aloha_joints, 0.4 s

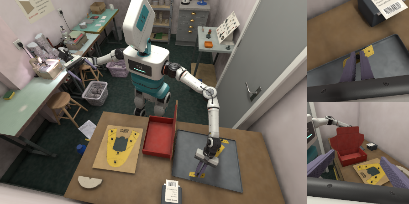R joints 28 60 15 99 -44 94 -39, 392 -278 428, 14 96 -23, 98 -16 -10, 128. L joints 89 74 -115 55 -57 40 -33, 546 655 75, 53 0 -85, 0 -100 0, 12. Torso joints 383. Base. Camera 843 507 1078, -54 -31 -79, -48 88 -2
[1.556, 1.285, -2.008, 0.954, -0.987, 0.704, -0.573, 0.09, 0.489, 1.041, 0.257, 1.725, -0.771, 1.632, -0.674, 1.00, 0.383, 0.000, 0.000, 0.000]

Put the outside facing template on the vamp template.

[1.727, 1.172, -1.991, 0.818, -1.033, 0.928, -0.588, 0.00, 0.485, 1.040, 0.259, 1.726, -0.772, 1.633, -0.676, 1.00, 0.384, 0.000, 0.000, 0.000]
